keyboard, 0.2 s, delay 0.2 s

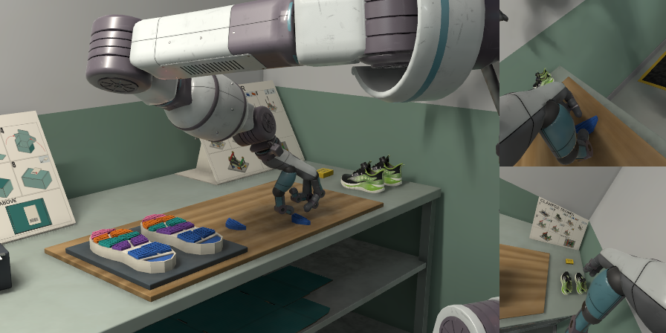R 389 205 1727, 0 100 0, -31 0 95, 119, tips 21 -14 152, 30 130 154, 6 130 155. L 119 505 1565, 0 100 -1, -85 0 -53, 17, tips 25 -32 133, 25 -84 135, 9 -54 93. Base. Camera 539, 0 24 97, 100 0 0

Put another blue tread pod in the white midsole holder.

L> f3 x6 thumb 0 -4 0 index 1 4 0
